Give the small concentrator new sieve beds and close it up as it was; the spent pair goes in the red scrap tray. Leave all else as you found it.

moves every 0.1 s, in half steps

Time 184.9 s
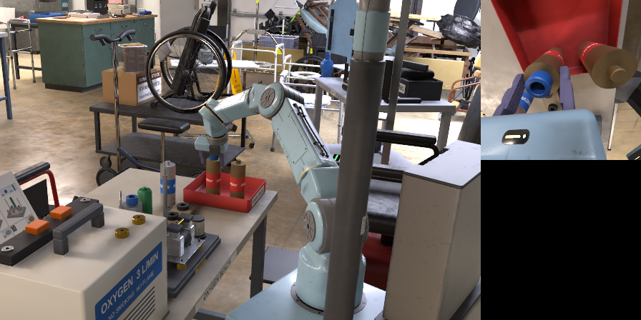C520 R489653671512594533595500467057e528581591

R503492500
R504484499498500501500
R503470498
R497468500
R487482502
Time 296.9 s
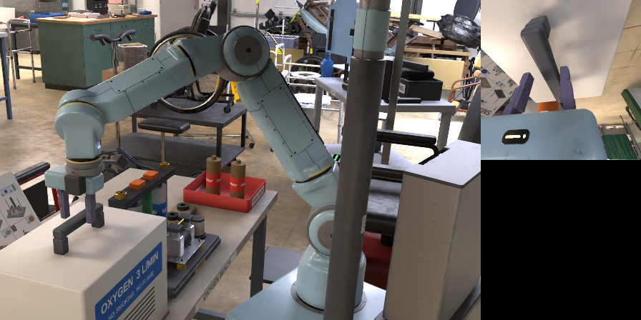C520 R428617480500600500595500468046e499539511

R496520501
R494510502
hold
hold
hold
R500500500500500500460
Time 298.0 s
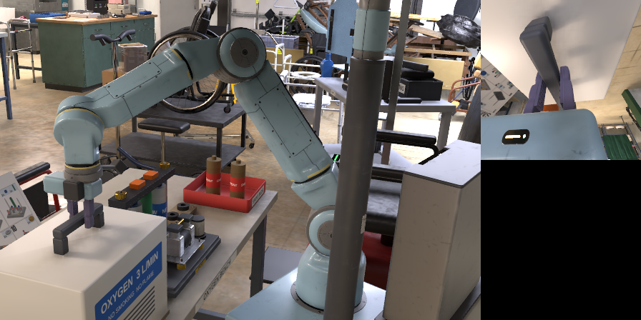C520 R427619480500600500595500468022e497540511

hold
hold
R500492500
R500478500
R501452502
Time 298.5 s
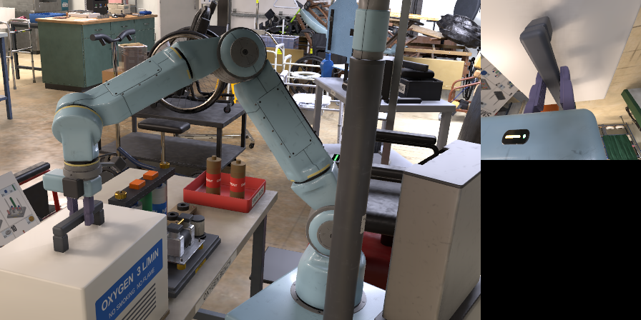C520 R427616480501600500595499468022e498540511

R501424502
R500402507
R502394513
R506390521
R506390525
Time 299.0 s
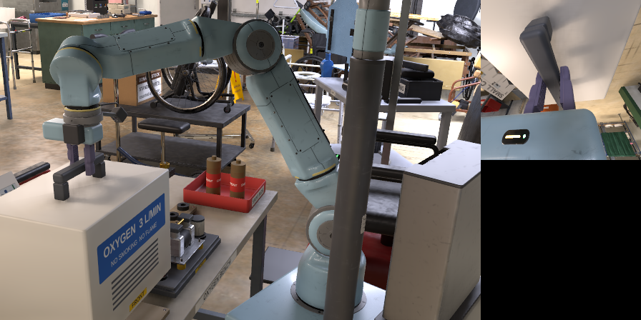C520 R429590483501600500595499468022e505535510

R508392531
R510396537
R512400546
R512406556
R516414568
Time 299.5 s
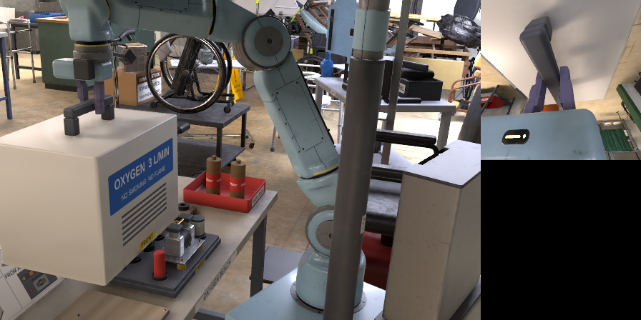C520 R432564496501600500595499468022e509533510

R521426579
R524442589
R526458598
R529472606
R532484606
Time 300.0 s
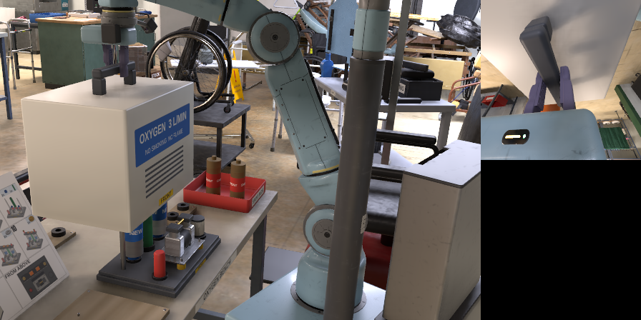C520 R440552521500600500595500468022e515531516

R533494605
R535498604
R536500605
R535504604
R535508601500502500500
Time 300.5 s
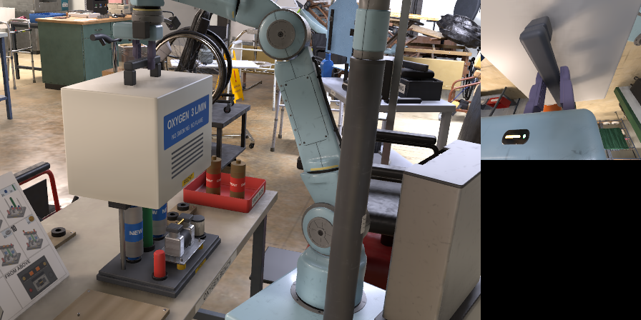C520 R450553549500600500595500468022e522530523

R534512599
R530522587
R523536568
R515554541
R507574520
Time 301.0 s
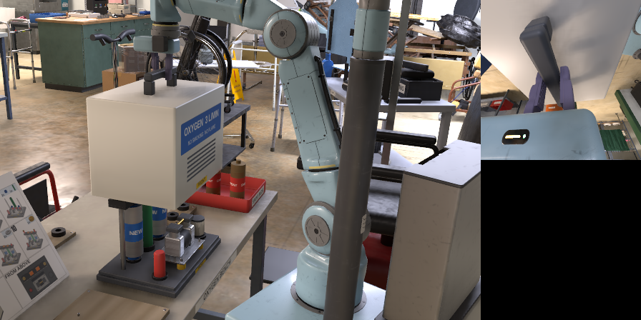C520 R456565568499600500595501467022e526530529

R504584505e516496505
R502584499
R503584498
R501584494
R502584496
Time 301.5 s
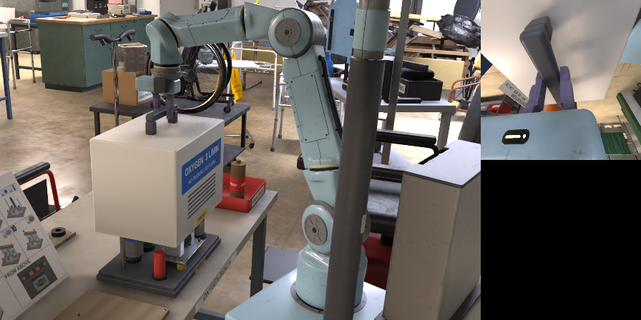C520 R456589568500600500594501467022e528530530

R500584497
R500580497
R500570497
R502552499
R502538499
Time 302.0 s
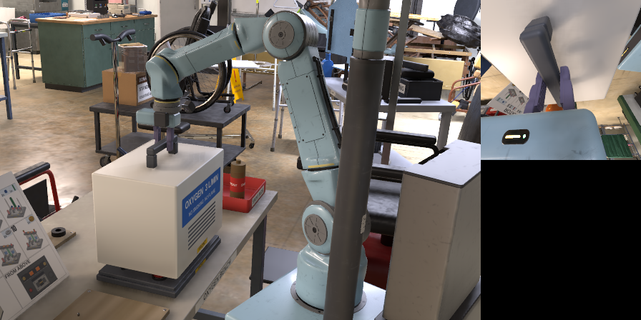C520 R456609568500600500595500467022e526531533

R502522499
hold
hold
hold
hold
R496506501
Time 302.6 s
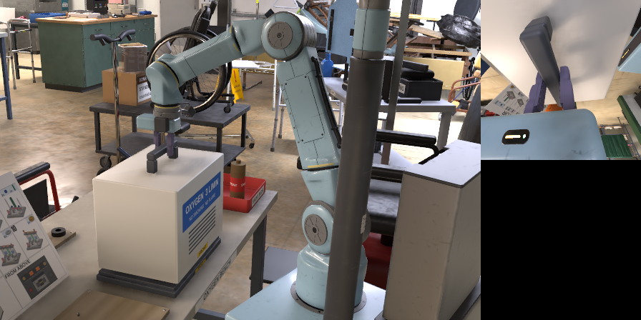C520 R456611568500600500595500467022e525532534

R494514502
R496518501
R500516500498502501500
R500514500
R500512500500500500500
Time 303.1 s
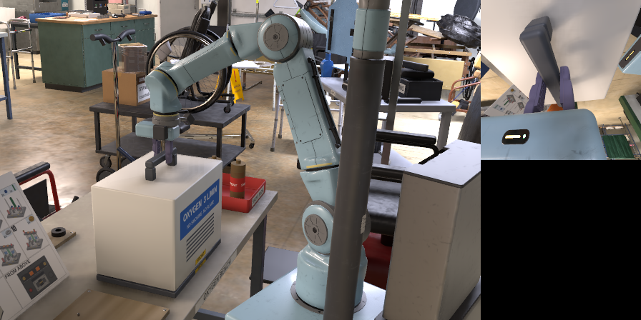C520 R455616568500600500594500467022e523533536

R500510497
R500512497
R498518501
R500522500
hold
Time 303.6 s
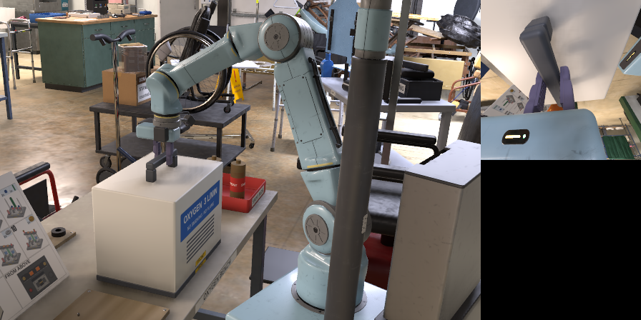C520 R456617568499600500594501467022e523533536

R497520500
R497512500
R497502500
R497496500
R497490500
hold
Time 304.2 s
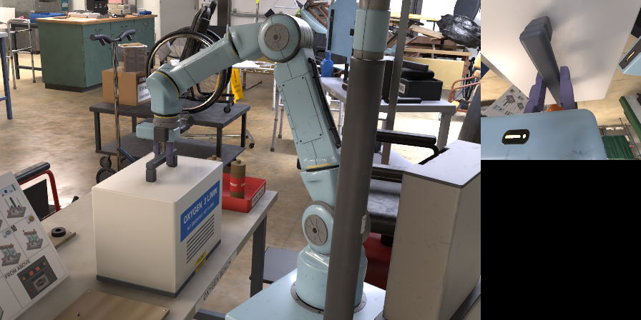C520 R456617568499600500594501467022e523533536

hold
R500496500500500500500
hold
hold
hold
R500500500500500500528
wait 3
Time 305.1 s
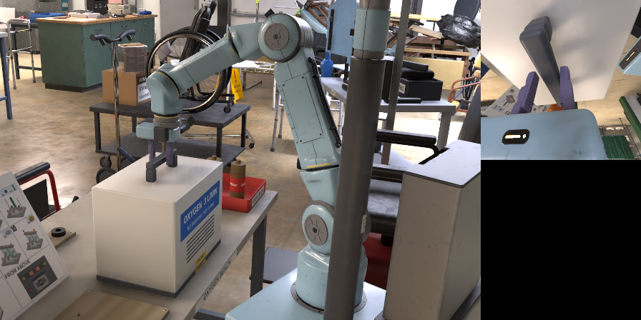C520 R456617568499600500594501467043e523533536

hold
hold
hold
R502490499
R503478498
R503466498
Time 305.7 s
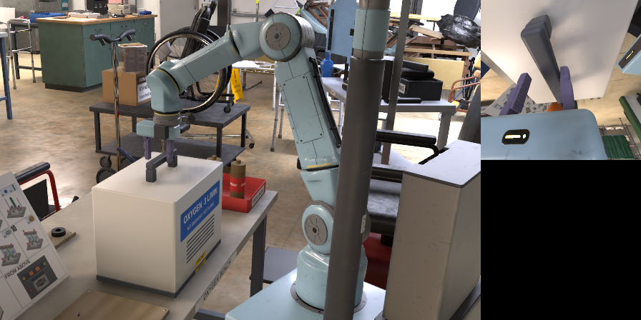C520 R456614568499600500594501467050e524532535

R503458500499500498500
R515460496
R536470491
R558470484
R574462479
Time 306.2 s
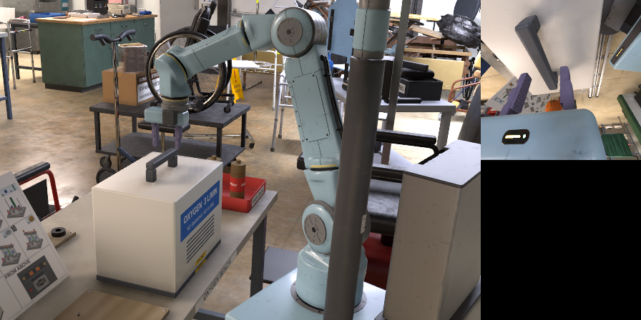C520 R463605566500600500594500467050e531528528

R581458475
R579458476
R563466481
R544476485
R521488492
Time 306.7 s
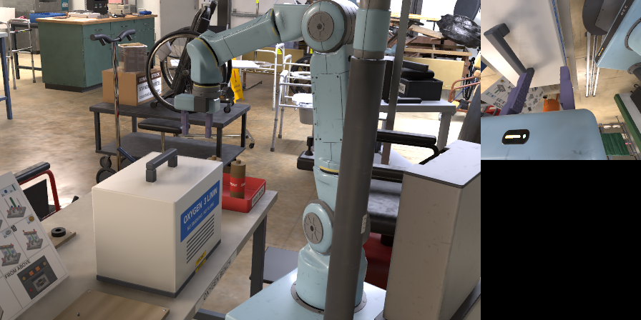C520 R481595560500600500594500467050e544524512

hold
R501500502
hold
hold
hold
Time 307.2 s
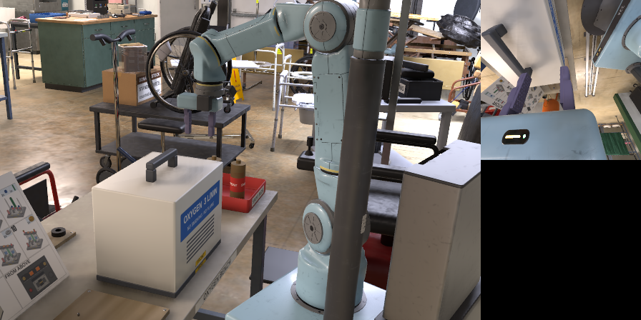C520 R482595560500600500594500467050e544523511

hold
hold
hold
hold
hold
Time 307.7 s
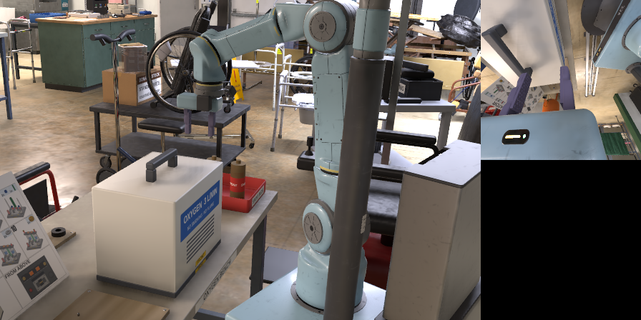C520 R482595560500600500594500467050e544523511

done
